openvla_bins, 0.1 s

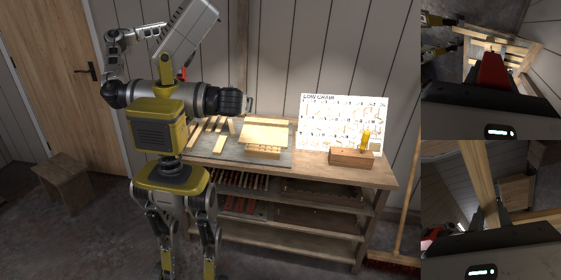R -126 -222 1549, -98 -6 17, 4 85 52, 29. L -147 -358 1401, 6 85 53, 25 -52 81, 42. Base. Camera 1620, -4 -85 -53

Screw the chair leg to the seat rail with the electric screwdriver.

128 128 128 128 128 128 2 128 130 129 128 128 128 74 128 128 128
